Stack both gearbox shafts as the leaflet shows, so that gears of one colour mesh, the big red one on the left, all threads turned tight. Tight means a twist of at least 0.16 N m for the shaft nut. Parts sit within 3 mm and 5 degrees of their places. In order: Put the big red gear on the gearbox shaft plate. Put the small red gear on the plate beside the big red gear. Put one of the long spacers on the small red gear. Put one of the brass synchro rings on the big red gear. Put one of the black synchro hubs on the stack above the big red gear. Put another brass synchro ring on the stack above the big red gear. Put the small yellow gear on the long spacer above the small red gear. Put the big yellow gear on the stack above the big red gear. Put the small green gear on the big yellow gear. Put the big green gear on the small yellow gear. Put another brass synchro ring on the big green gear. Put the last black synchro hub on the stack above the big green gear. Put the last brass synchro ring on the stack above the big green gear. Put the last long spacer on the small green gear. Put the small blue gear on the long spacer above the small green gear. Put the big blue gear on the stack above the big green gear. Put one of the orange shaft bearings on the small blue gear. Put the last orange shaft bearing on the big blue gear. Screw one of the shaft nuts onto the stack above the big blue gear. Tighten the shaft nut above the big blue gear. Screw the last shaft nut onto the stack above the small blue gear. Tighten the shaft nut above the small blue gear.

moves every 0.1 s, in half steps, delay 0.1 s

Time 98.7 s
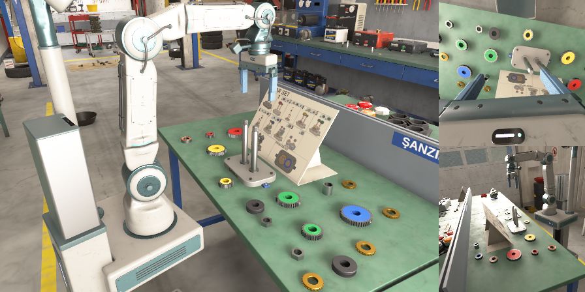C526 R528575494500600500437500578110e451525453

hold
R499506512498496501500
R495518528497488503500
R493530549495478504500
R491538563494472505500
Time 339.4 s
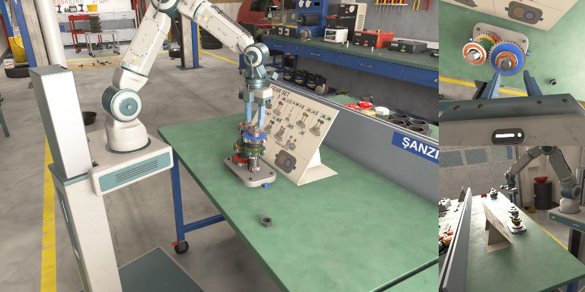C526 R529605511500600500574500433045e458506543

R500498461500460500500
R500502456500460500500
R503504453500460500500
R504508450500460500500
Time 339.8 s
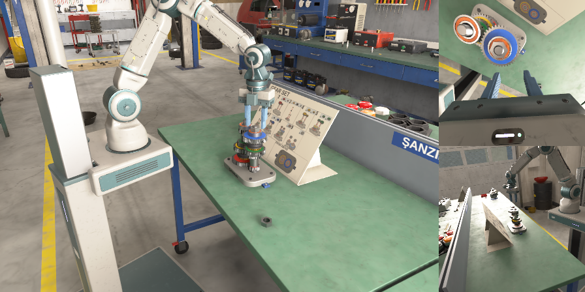C526 R529605502500600500590500457045e460505538

R502512446500460500500
R501516445500462500500
R503520442500462500505
R504524441500460500500
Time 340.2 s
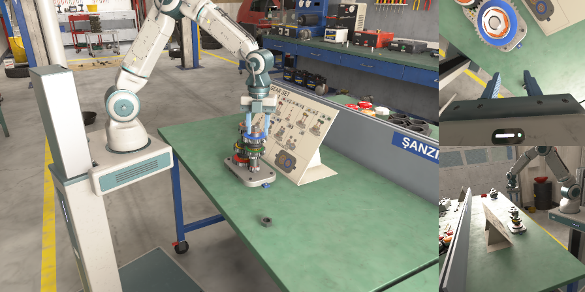C526 R530608491500600500599500483050e464507531

R505526438500460500500
R505530437500460500500
R505534437498460501500
R503538437499460498500
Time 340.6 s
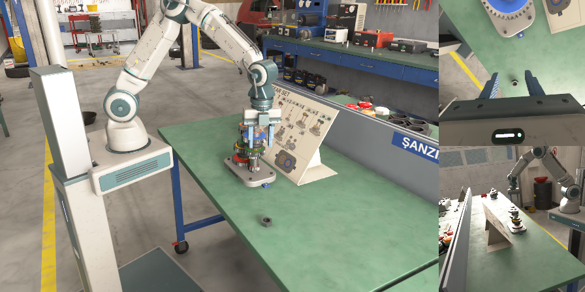C526 R531614478500600500599500512050e470510523

R503544437499462498500
R505546437500462500500
R505550438500460500500
R504556439500460500500
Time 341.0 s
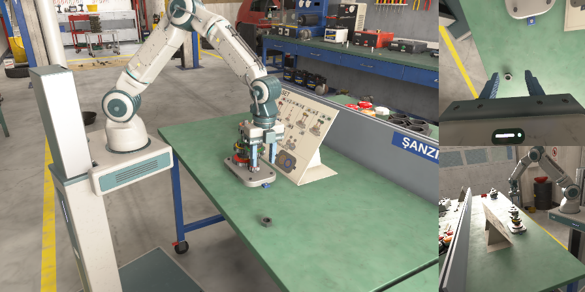C526 R532624465500600500592500540050e477516513

R502560440500460500500
R503562442499460498500
R504566446499460498500
R503568448499462498500
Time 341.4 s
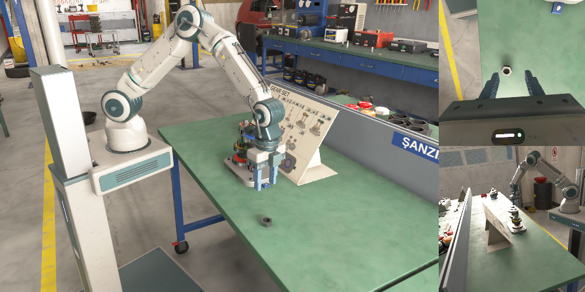C526 R532637453500600500577499564050e482524501

R501568453500466500500
R502556466500472500500
R501540478498480501500
R500520489
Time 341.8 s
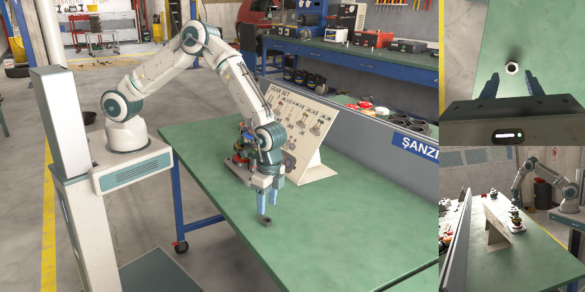C526 R533649445500600500562500578050e486532492

hold
R500498500499500498500
hold
hold
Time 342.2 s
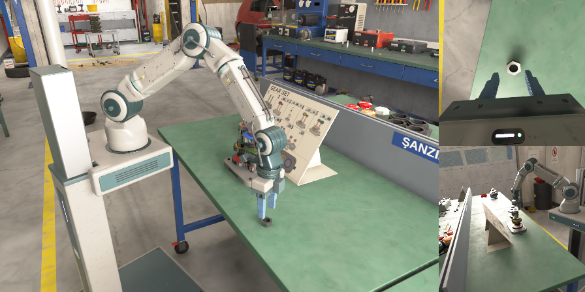C526 R532650445500600500561500579050e486533492

R502516504500498500500
R502534505500494500500
R502546505
R502546504500496500500
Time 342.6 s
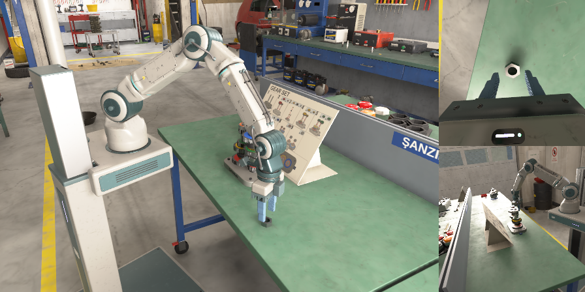C526 R533655446500600500559500581050e488536491

R501536502
R501524502
R500510500
hold
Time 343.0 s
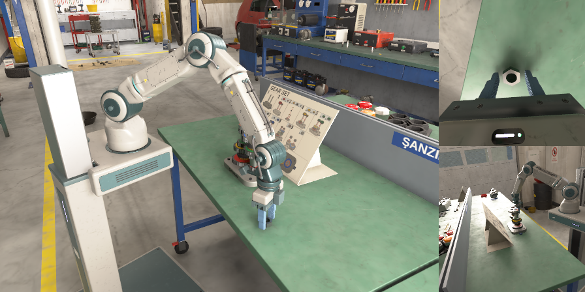C526 R533661446500600500558500581050e490539490

hold
R500500500500500500470
hold
hold
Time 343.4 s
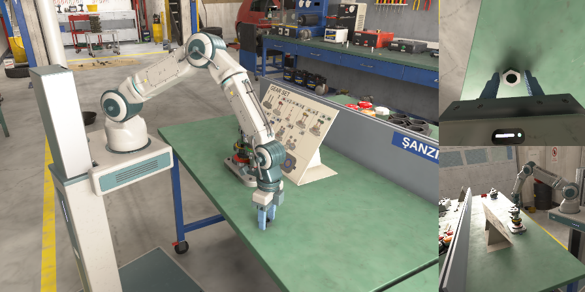C526 R533661446500600500558500581031e490539490

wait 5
R497500499
hold
hold
hold
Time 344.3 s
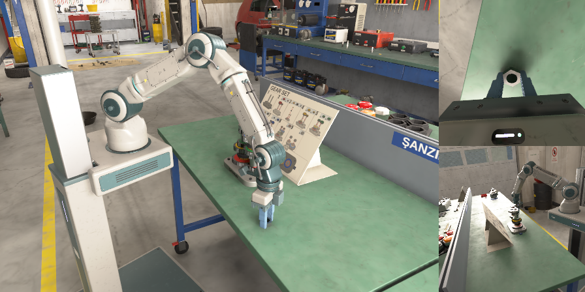C526 R533661446500600500558500581031e490539490

R500486500500496500500
R501472502500490500500
R500458504500480500500
R500452509500470500500
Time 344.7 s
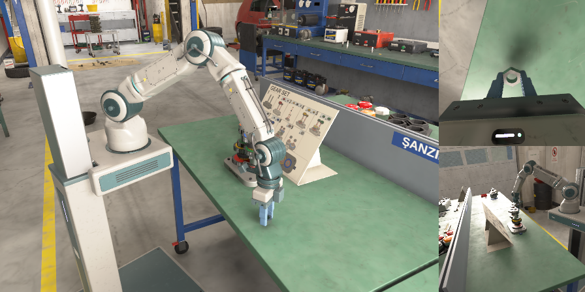C526 R533656446500600500552500585031e488536490

R498448514500464500500
R496446521501462502500
R497446528500460500500
R498446534500460500500
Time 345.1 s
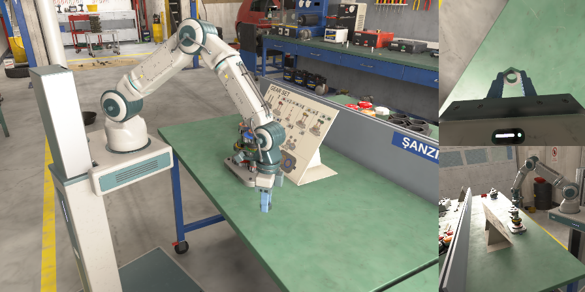C526 R532645450500600500527500596031e482528492

R496446539500460500500
R495446544500462500500
R494448546500462500500
R495448553501460502500
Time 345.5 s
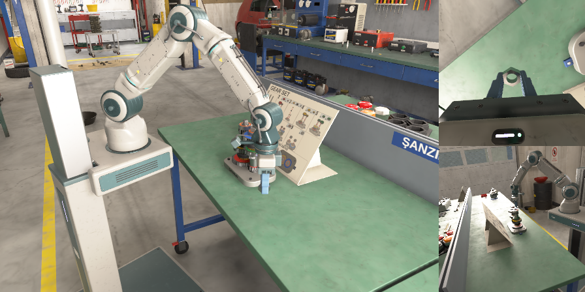C526 R531634459501600500499500600031e476519497

R494448555501460502500
R491450559500462500500
R491452563500462500500
R492454565500462500500
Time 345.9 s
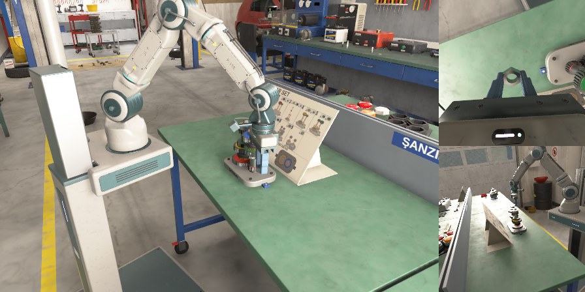C526 R530624471500600500472500596031e468511503

R493456567500460500500
R493458569500462500500
R492460569500462500500
R491464572501462502500
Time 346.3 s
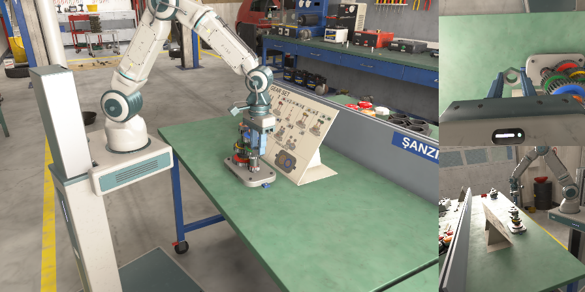C526 R528615485501600500446501584031e461505509

R491466572501460502500
R491468572500460500500
R491470572500462500500
R491474572500462500500
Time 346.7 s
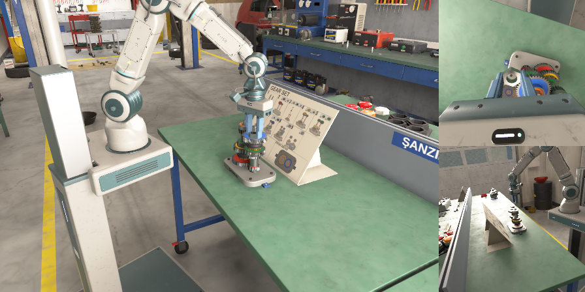C526 R526609500500600500425500566031e454501513

R492480571500462500500
R492482571500460500500
R492486569500460500500
R493488567502462499500
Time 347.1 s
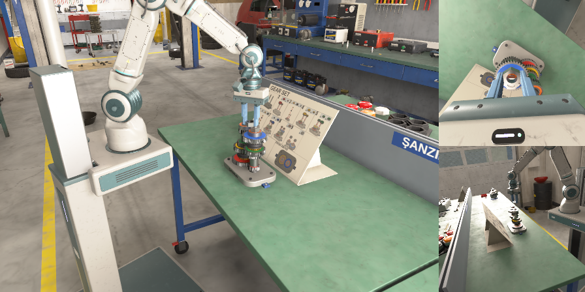C526 R524605515500600499409501542031e450499517

R492494565503462501500
R493498562501462502500
R493504558500462500500
R493508553500464500500
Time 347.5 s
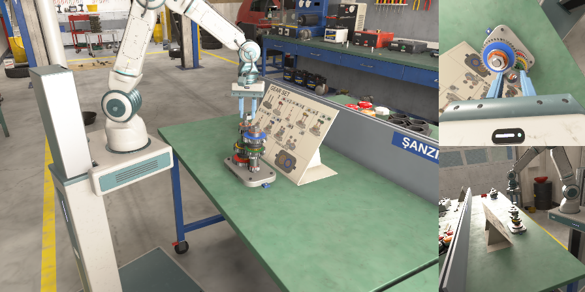C526 R523605528500600500401500516031e449499520

R496508539500472500500
R498506525500482500500
R499504512
hold
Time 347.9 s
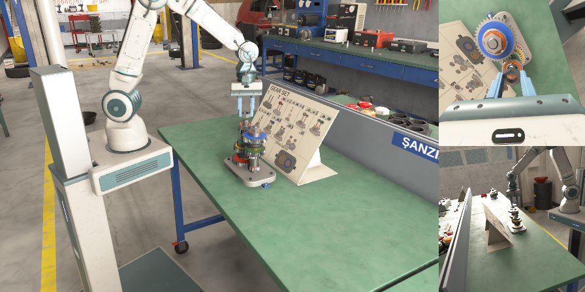C526 R522606534500600500400500501031e450499521

hold
R500498500500498500500
hold
hold
R500510500
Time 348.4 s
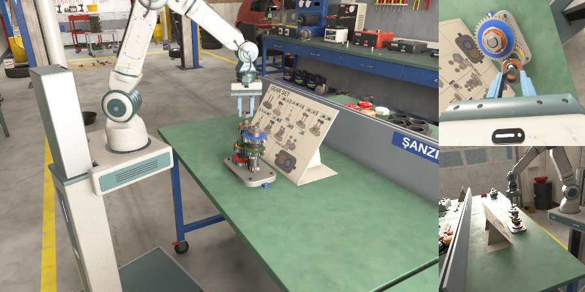C526 R522606534500600500400500501031e450499521

R500518500
R500524500
R500522500
R498518501
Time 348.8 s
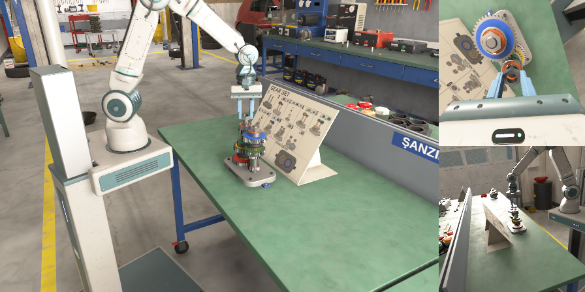C526 R522610534500600500400500501031e452500521

R500514500
R500508500
R500502500
hold
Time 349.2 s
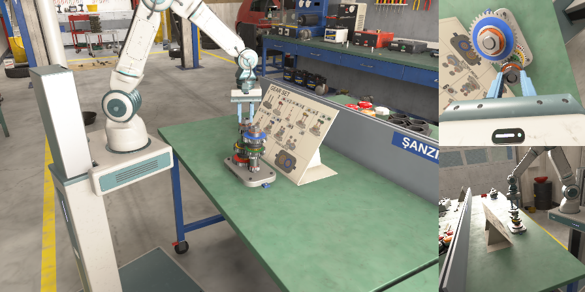C526 R522612534500600500400500501031e453500521

hold
R500498500500544500500
R500498500500586500500
R500498500500606500500
